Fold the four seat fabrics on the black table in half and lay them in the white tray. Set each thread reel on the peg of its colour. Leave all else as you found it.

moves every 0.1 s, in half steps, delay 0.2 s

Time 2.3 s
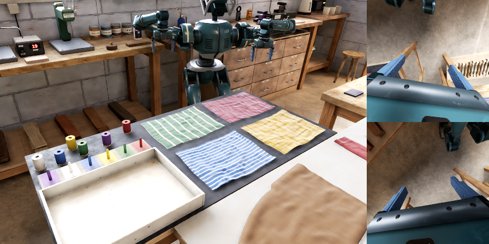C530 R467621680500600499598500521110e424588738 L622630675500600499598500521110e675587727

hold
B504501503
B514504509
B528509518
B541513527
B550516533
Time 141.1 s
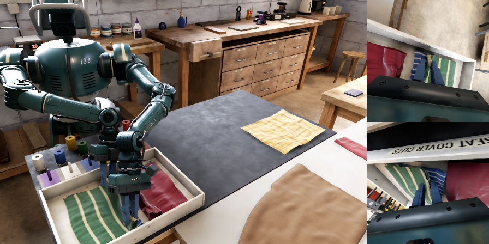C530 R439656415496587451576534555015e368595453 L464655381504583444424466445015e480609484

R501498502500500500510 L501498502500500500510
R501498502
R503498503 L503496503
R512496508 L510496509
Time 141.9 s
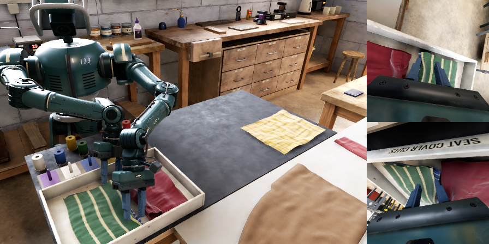C530 R442654417496588452576533555034e370595454 L467654383505583444424467445034e483608486

R498448507505500493522 L496446508505500493522
R484430500511500485500 L483430501511500485500
R476420496515500477500 L473420496518500477500
R475430495516500476500 L475430495516500476500
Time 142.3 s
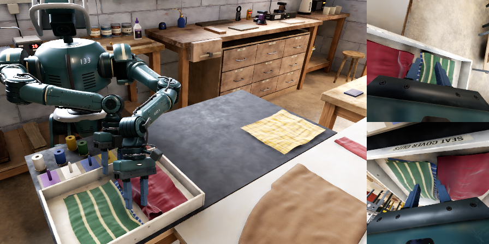C530 R443645420501589455577528557044e369591454 L468644386508584446422472444041e485604487

R483448498515500480500 L483446498513500478500
R489456499514500483500 L490456501515500480500
R489458499513500484500 L489458499513500484500
R490474498507500489500 L492472499507500489500
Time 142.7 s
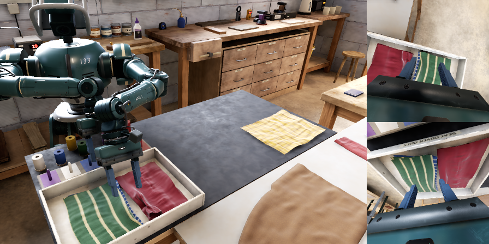C530 R438631419516593466581508559056e356584448 L463630385523587457419492442056e475594480

R497492500
hold
hold
hold
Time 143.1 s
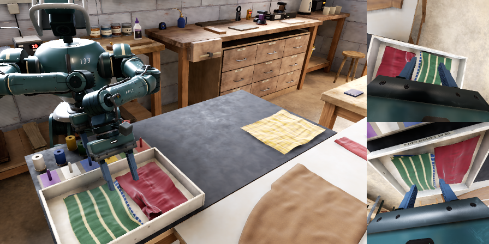C530 R437626419522593470581500559056e351583446 L462625385528588461419500442056e468590477

B499503501
B498508503
B497513505
B495518507
B494523508
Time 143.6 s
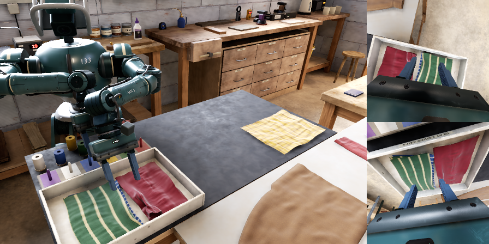C530 R438626420522593470580500559056e353583447 L463625386529587461419500441056e470590478

L500500500 B493527510
B492531511
B491533512
B491535513
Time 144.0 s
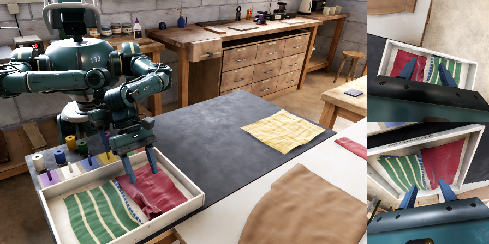C530 R450626426523593470579500561056e364583451 L476625393530587462421500439056e480590485

B491535513
B490536513
B490535513
B491533513
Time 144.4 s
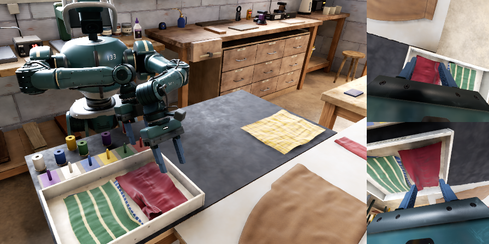C530 R468626437524593471577500564056e381583459 L495626405531587463423500436056e496590497

B492531512
B493528510
B494524509
B495520507
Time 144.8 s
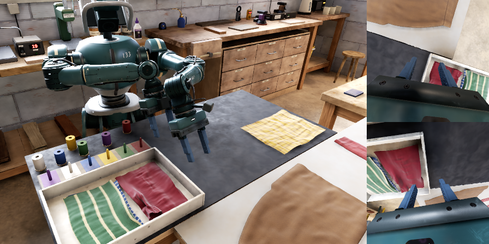C530 R486626448525593472574500567056e398583467 L514626417532587464426500433056e511590510

B496515505
B497509504
B499504502
B500502501
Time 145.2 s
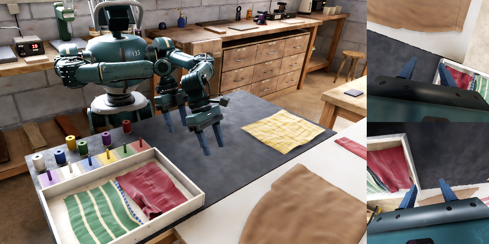C530 R496626456525593473573501569056e408583472 L525626425533587465427500432056e520590517

B500504502
B500508504
B500512506
B500516508
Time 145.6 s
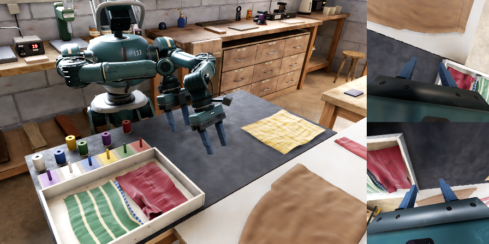C530 R498626457526593473572500569056e410583473 L527626426533587465427500431056e521590519

B499519509
B499522511
B499525512
B499528513
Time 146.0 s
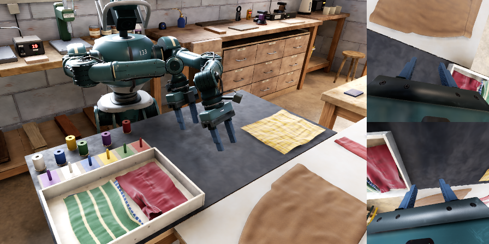C530 R507626461526593473570500571056e418583475 L536626431534587466429500430056e528590524

B499530515
B499532516
B499534517
B499536518
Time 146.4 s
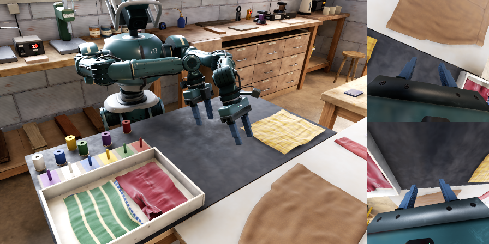C530 R522626470527593475568500574056e433583480 L553625441536587467432500427056e541590533

B499537518
B499537518
B499538519
B498538520
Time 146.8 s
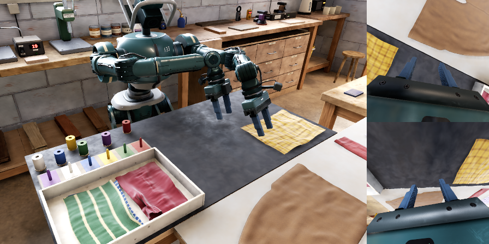C530 R542626482529593476563500577056e452583487 L574626455537587469436500423056e557590546

B498538519
B499537518
B499536518
B499535518
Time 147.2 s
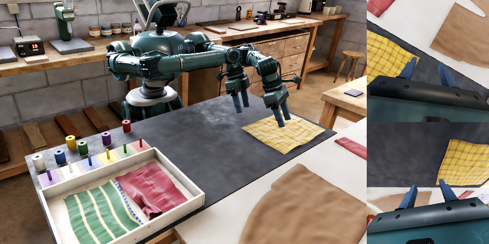C530 R562626496530593478559500581056e472583496 L596626472539587471441500420056e574590561

B499534517
B499532515
B499529514
B499527513
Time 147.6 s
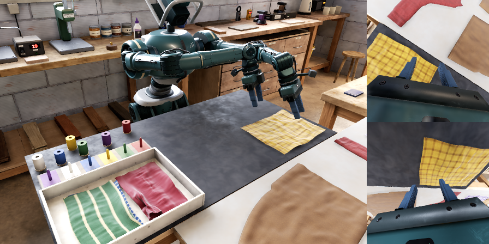C530 R580626511531593479554500584056e491583506 L616625488540587473445500416056e589590576

R500500500 B499524512
B499521511
B500518509
B500515507
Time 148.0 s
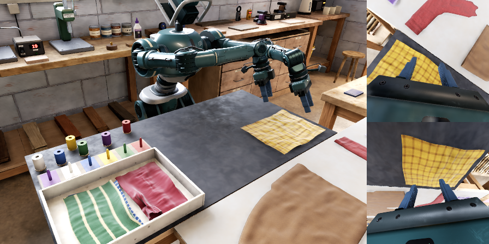C530 R594626522532593481551501586056e504583514 L630626501541587475448500414056e599590588

B500511505
B500507504
hold
hold
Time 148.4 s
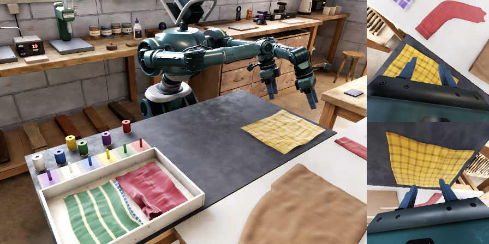C530 R601626529532593481549501587056e512583518 L638626508542588476450500413056e605590595

hold
hold
hold
R504520507501512502500 L492520494501512502500
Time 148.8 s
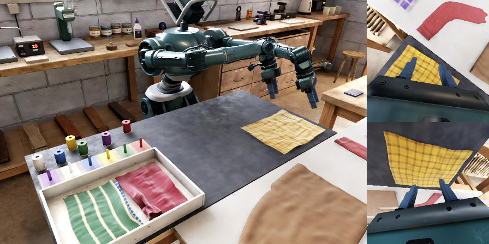C530 R602626530532593482549500587056e513583519 L638625509542587476451500413056e606590596

R507538515501526502500 L481540487501526502500
R510548518501532502500 L480550485503530503500
R508546519501530502500 L481546487503530503500
R507544518501530502500 L477546485501530502500
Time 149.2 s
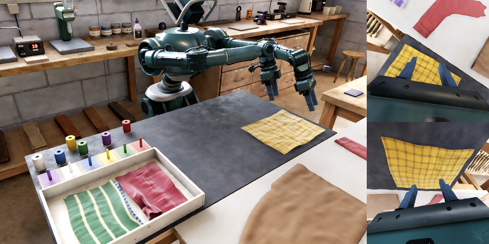C530 R603630531530593479557500582056e515585521 L636630508539588473443500418056e607592596

R507544518501530502500 L478546487501530502500
R508546516503530503500 L478546487503530503500
R508542516504528502500 L480544488501528504500
R505526512501518502500 L488528492500518503500
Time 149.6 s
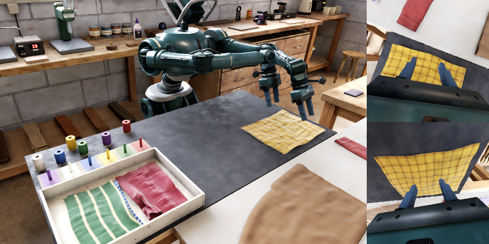C530 R604640535523594474574500567056e520589526 L632640505531589466426501433056e608598598

hold
hold
hold
R500518497502498499500 L500516500500498500500
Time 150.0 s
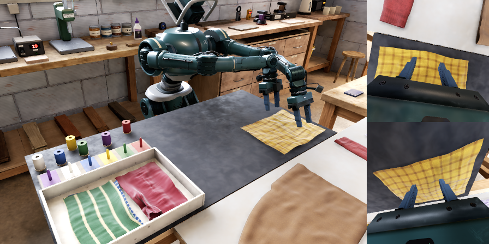C530 R606646538518594472583501556056e524592531 L629646503525590463417500444056e608602598

R499534496 L500532500502496499500
R498542494500496500500 L502540499502496499500
R499540496499496498500 L502538499500496500500
R497540497499496498500 L503538500500496500500
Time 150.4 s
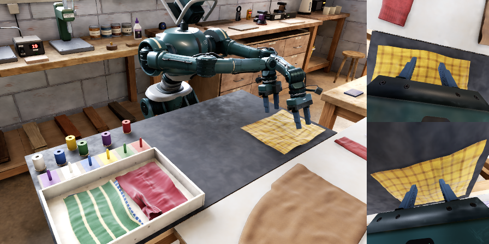C530 R605650537519594473582500557056e524594530 L629650503525590464418500443056e608603597

R497538497500496500500 L503538500
R499532496 L502532499500498500500
R500524497 L500526500
R500514500 L500514500
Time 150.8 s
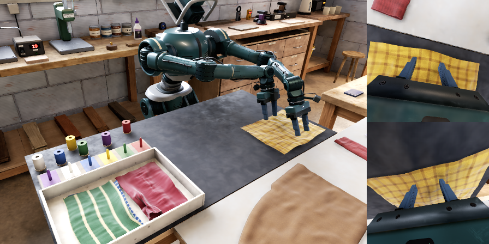C530 R605659536520594473580500559056e523598529 L630658503526590465419501441056e607607597

hold
R500500500
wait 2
R500502500 L502502499
R502504499 L502504499
R502506499 L500506497
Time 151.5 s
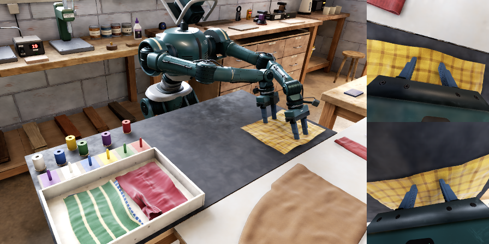C530 R605662536520594473580500560056e523600529 L630662503527590465420500440056e606609596

R502506499 L500506497
L502506499
R502504499 L503508497
R502506499
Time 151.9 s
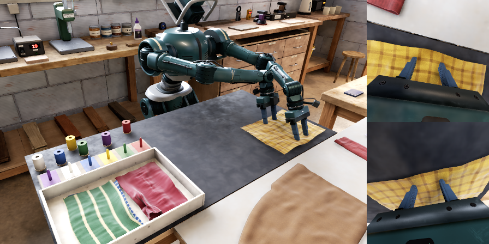C530 R605663536520594473580500559056e523601529 L630662502527590465420500440056e605610596

L502508499
hold
R502506499
hold
R502506499502500499490 L502508499500500500490
R502506499502500499490 L502508499500500500490
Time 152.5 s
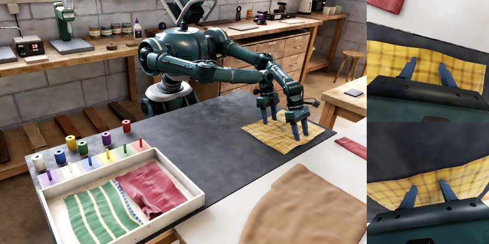C530 R605663536520594473580500559056e523601529 L630662502526590465420500441056e605610596

R502508499500500500497 L502510499500500500490
R503506500500500500503
R502506499500500500492 L504510502502498499496
R502506499502500499490
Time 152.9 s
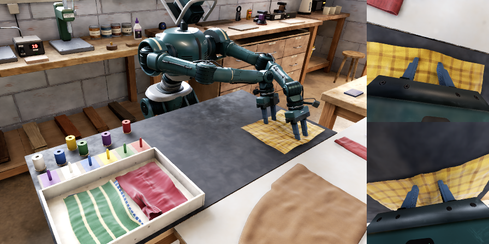C530 R605663535520594473581500559049e523601529 L630662502526589464419500441046e605610596

R502506499502500499496
R501506502500500500504 L504510502
R503508500500500500495 L504510502503500500492
R500508500501500502490
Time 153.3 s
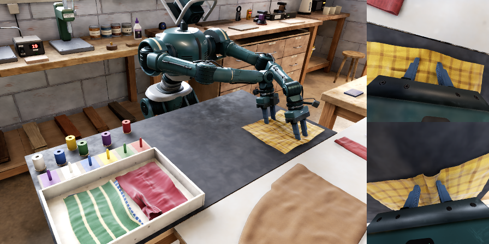C530 R605663535521594473581499559043e523601529 L630662502527589464420500441043e605610596

hold
R501506502502498499503
R501508502502498499495 L504510502502498499494
R500508500501500502500
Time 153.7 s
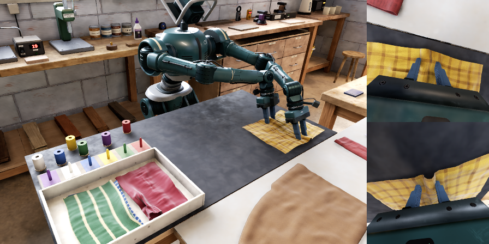C530 R605663535520594473581500559034e523601529 L630662502526590464419500441035e605610595

hold
L505510503501500502500
R501506502502500499493 L505510503501500502493
hold
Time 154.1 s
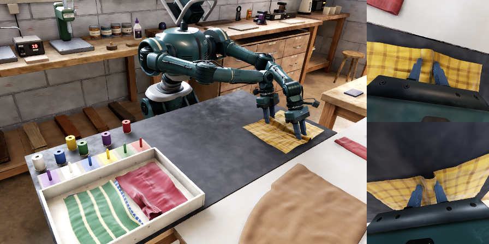C530 R605663535520594473580500559030e523601529 L630662501527589464420500440030e605610595

R503508500500500500493 L503510500502500499493
hold
R501506502501500502493 L501512502503500500493
hold
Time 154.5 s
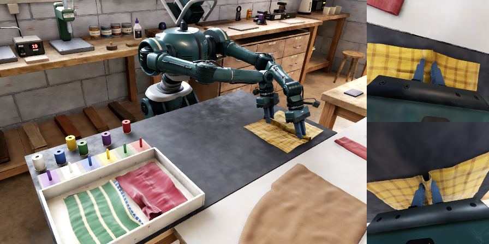C530 R605663535520594473581500559017e523601529 L630662502527589464419500441017e605610596

R501508502
hold
R501508502502500499497 L504510502500498500495
hold
R501508502500500500495 L505512503503500500495
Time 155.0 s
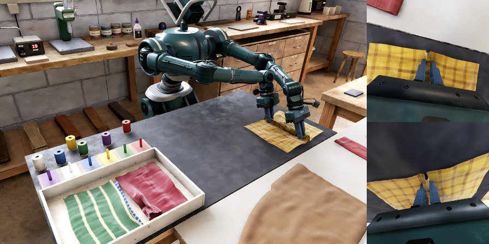C530 R605663535520594473581500559010e523601529 L630662501526589464419500441012e605610595

L505512503503500500495
hold
hold
hold
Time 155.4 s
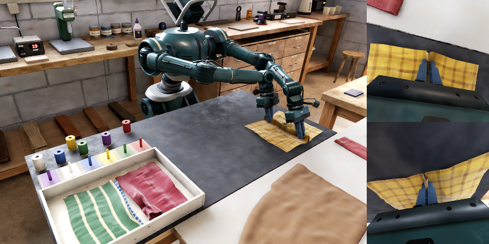C530 R605663535521594473581500559002e523601529 L630662501526589464419500441008e605610595

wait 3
L504510502
Le500486497
Le502478499
Le502478499
Le500478500
hold
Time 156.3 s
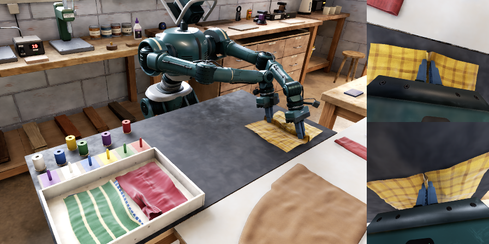C530 R605663535521594472581500559002e523601529 L630662501527589464420500441008e605607595

R501506502501498502500 L504508502
hold
hold
R501504502501500502500 L504506502
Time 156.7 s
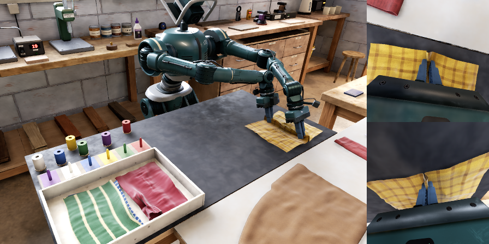C530 R605663535520594473580500559002e523601529 L630662501526590464419500441008e605604595

hold
R501496502503498500500 L505498503502498499500
R501484502 L505486503
R500474500502498499500 L504474502503498497500
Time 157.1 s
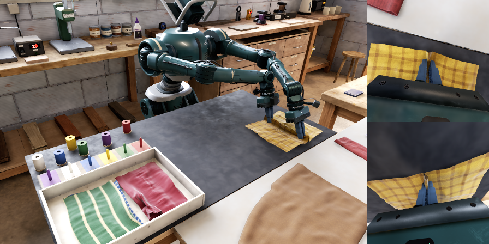C530 R605663535520594473580500560002e523601529 L630662502526590464420500441008e605604595

R498470501502498499500 L501470502
R498472501503498497500 L501470502502498499500
R500472500 L504472502502498499500
R501466502503496497500 L507466505502496496500
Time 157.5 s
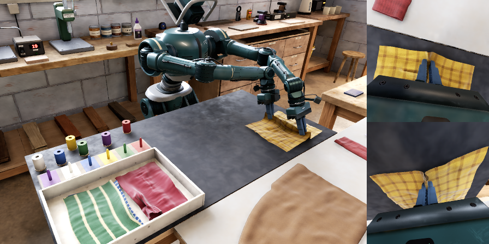C530 R605658535521595475579498561002e523598528 L631657502528590466420502440008e605602595

R501456504503494495500 L509456508505492493500e496466498
R501450504505492493500 L512450514506490492500
R502450506506490492500 L510448512506492492500
R505452509508490494500 L516452516506492492500
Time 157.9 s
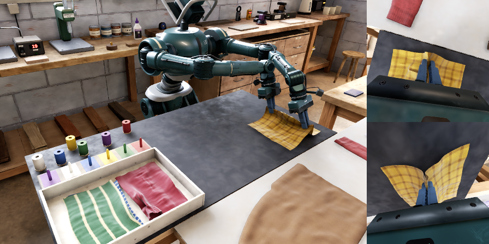C530 R606649536525594478577494563002e521594526 L632648504533590470423507436008e605597595

R507450512508490494500 L517450520506490492500
R507448515506490492500 L520448525506488492500
R507448515508490491500 L520448525508490494500
R510452515509490492500 L522452526508490494500
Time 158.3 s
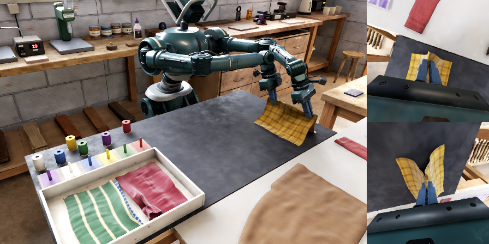C530 R607638538531594485572487569002e518590523 L636637508540589477429514431008e605590595

R513458518509490492500 L521458529509490492500
R515462521509488492500 L524460532509490492500
R514462523509488492500 L524460532508490491500
R512468524508490494500 L523468533509490492500
